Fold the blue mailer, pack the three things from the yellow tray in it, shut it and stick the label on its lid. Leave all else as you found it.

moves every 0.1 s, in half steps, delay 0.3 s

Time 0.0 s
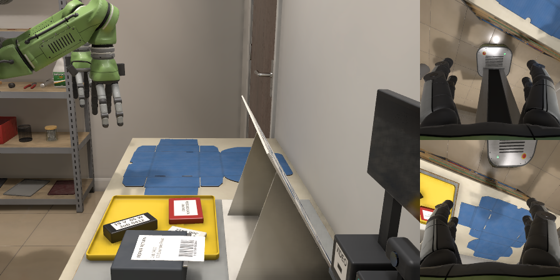C518 R432568516500600500458500591126t518426647i518574647m482574647r482426647e366533489 L400568576501600500542500409126t518574647i518426647m482426647r482574647e329534583

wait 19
R498494499 L498494499
R498480499e500480500 L498480499e500480500
R500464500e500466500 L500464500e500466500
R500458500e502460501 L499458502e500460500
R498462499e500462500 L497464501e500464500
R498476499e498474499 L498476499e500474500
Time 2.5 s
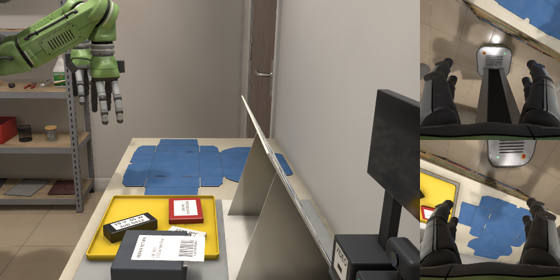C518 R432564516500600500458500591126t518426647i518574647m482574647r482426647e366531489 L400565576501600500542500409126t518574647i518426647m482426647r482574647e329532583

hold
R499498502
hold
hold
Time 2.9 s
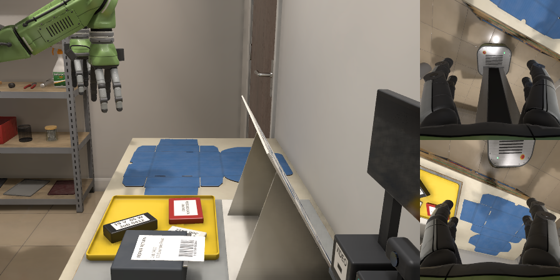C518 R432558516500600500458500591126t518426647i518574647m482574647r482426647e366523489 L400559576501600500542500409126t518574647i518426647m482426647r482574647e329524583

hold
B501502497
B505508486
B511517470
L500500507 B518525455
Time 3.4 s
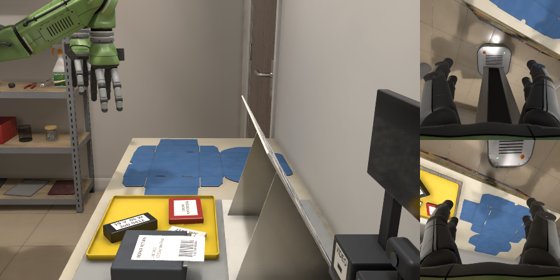C518 R432558516500600500458500591126t518426647i518574647m482574647r482426647e366523489 L400559576501600500542500409126t518574647i518426647m482426647r482574647e329524583

B523532444
B526537436
B527538432
B527537433
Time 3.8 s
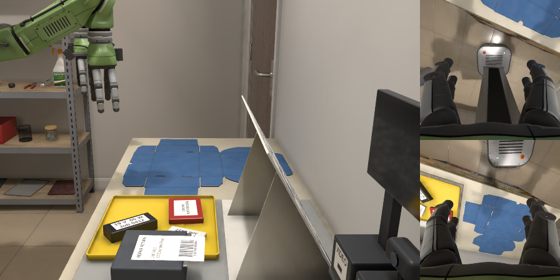C518 R432558515501600501465499594126t518426647i518574647m482574647r482426647e364523494 L404558577501600500535500406126t518574647i518426647m482426647r482574647e334524591

B525533439
B521528448
B515520462
B508512478
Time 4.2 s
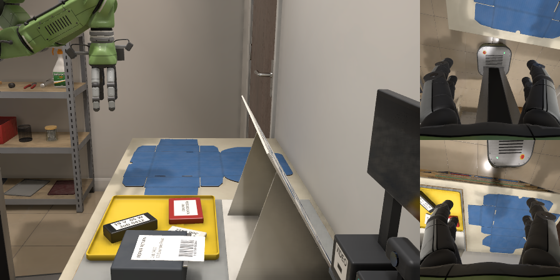C518 R432558518500600500485500599126t518426647i518574647m482574647r482426647e361523509 L418559584501600499515499401126t518574647i518426647m482426647r482574647e351524610

hold
hold
hold
hold
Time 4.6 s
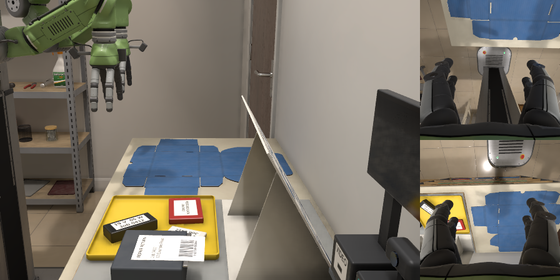C518 R433558518500600500497500600126t518426647i518574647m482574647r482426647e361523518 L427559585500600499503499400126t518574647i518426647m482426647r482574647e363524619

hold
hold
hold
hold
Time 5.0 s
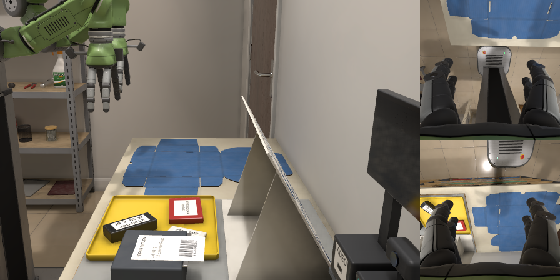C518 R432558516501600500497500600126t518426647i518574647m482574647r482426647e361523518 L426558584501600500503500400126t518574647i518426647m482426647r482574647e363524618

hold
hold
R510518481472472491500t500504500i500496500m500496500r500504500 L510524535515502491500t500495500i500505500m500505500r500495500
R527536465443446482500t500510500i500490500m500490500r500510500 L527548572534506481500t500490500i500510500m500510500r500490500
